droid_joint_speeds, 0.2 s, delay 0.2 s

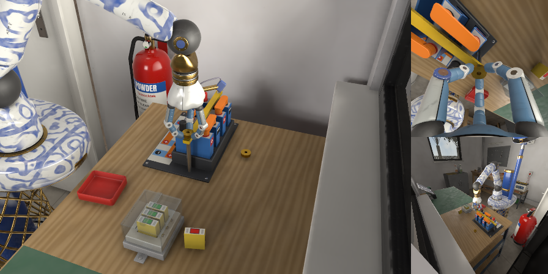R joints -10 27 2 93 -1 60 92, 535 102 141, 0 1 -100, 19 -98 -1, 23, tips 0 -20 146, 17 8 146, -16 9 145. Torso joints 481. Base. Camera 825 -585 692, -26 75 -61, 94 33 0

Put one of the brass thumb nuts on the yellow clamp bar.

[-0.16, 0.03, -0.22, -0.02, 0.12, 0.03, 2.04, 0.94, 0.000, 0.000, 0.000, 0.002, 0.007, 0.008, 0.000, 0.000, 0.000, 0.001, 0.000, 0.000, 0.00]
